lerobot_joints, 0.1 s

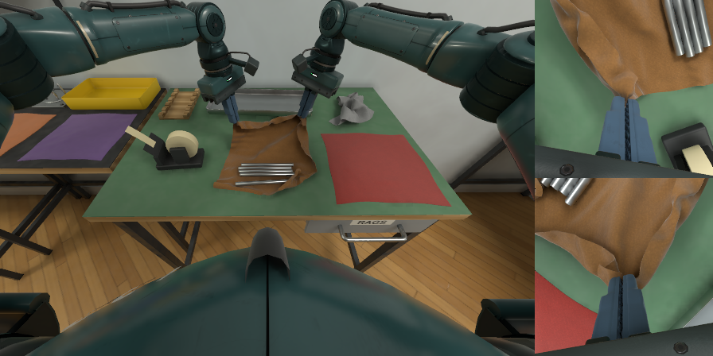R joints 100 18 -98 55 111 -85 -107, 597 -101 931, -2 21 -98, 60 79 16, 2. L joints 105 19 -105 65 112 -81 -79, 575 94 929, 2 -13 -99, -84 53 -9, 2. Torso joints 303. Base. Head 0 50. Camera 106 0 1226, 64 0 -77, 0 -100 0
{"right_j1.pos": 99.6, "right_j2.pos": 18.2, "right_j3.pos": -98.0, "right_j4.pos": 55.2, "right_j5.pos": 110.5, "right_j6.pos": -84.7, "right_j7.pos": -107.2, "right_grip.pos": 1, "left_j1.pos": 104.6, "left_j2.pos": 19.3, "left_j3.pos": -105.4, "left_j4.pos": 65.3, "left_j5.pos": 111.6, "left_j6.pos": -80.6, "left_j7.pos": -79.3, "left_grip.pos": 2, "t1.pos": 302.6, "forward.pos": 0.0, "left.pos": 0.0, "turn_left.pos": 0.0, "pan.pos": 0.1, "tilt.pos": 50.0}

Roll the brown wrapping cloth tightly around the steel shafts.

{"right_j1.pos": 100.6, "right_j2.pos": 17.8, "right_j3.pos": -98.2, "right_j4.pos": 55.8, "right_j5.pos": 109.9, "right_j6.pos": -85.9, "right_j7.pos": -107.6, "right_grip.pos": 0, "left_j1.pos": 104.9, "left_j2.pos": 20.3, "left_j3.pos": -104.4, "left_j4.pos": 64.9, "left_j5.pos": 110.7, "left_j6.pos": -82.6, "left_j7.pos": -87.4, "left_grip.pos": 5, "t1.pos": 302.7, "forward.pos": 0.0, "left.pos": 0.0, "turn_left.pos": 0.0, "pan.pos": 0.2, "tilt.pos": 49.9}
